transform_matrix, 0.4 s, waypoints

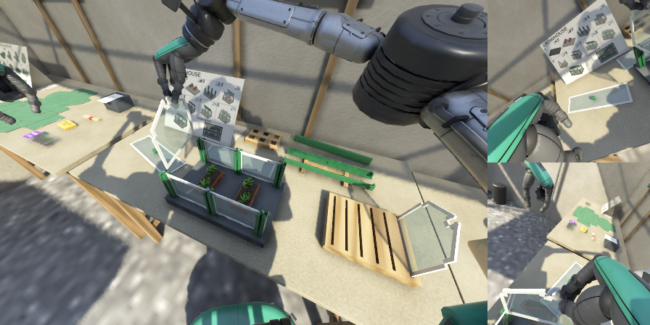R 569 130 323, -20 20 -96, 49 87 8, 0, tips 15 38 125, 24 50 125, 6 53 125, -10 43 56, -22 42 51. L 520 440 318, 0 0 -100, -94 34 0, 19, tips 15 -23 124, 15 -70 125, 7 -44 74, -10 -40 66, -21 -39 59. Base. Head -6 37. Camera 144 -9 493, 71 -8 -70, -10 -100 1
right matrix: -0.850 0.487 -0.199 0.569 0.452 0.870 0.198 0.130 0.269 0.078 -0.960 0.323; gripper: 0.000; thumb: 0.015 0.038 0.125; index: 0.024 0.050 0.125; middle: 0.006 0.053 0.125; ring: -0.010 0.043 0.056; little: -0.022 0.042 0.051
left matrix: -0.345 -0.939 0.003 0.520 -0.939 0.345 0.000 0.440 -0.001 -0.003 -1.000 0.318; gripper: 0.019; thumb: 0.015 -0.023 0.124; index: 0.015 -0.070 0.125; middle: 0.007 -0.044 0.074; ring: -0.010 -0.040 0.066; little: -0.021 -0.039 0.059
base: 0.000 0.000 0.000
head: -0.099 0.641

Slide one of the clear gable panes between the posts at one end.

right matrix: -0.789 0.581 -0.200 0.573 0.550 0.813 0.191 0.130 0.273 0.041 -0.961 0.324; thumb: 0.020 0.061 0.115; index: 0.022 0.043 0.122; middle: 0.005 0.045 0.121; ring: -0.010 0.044 0.056; little: -0.021 0.042 0.051
left matrix: -0.345 -0.939 0.003 0.520 -0.939 0.345 -0.001 0.440 0.000 -0.003 -1.000 0.318; little: -0.020 -0.039 0.059
head: -0.097 0.641
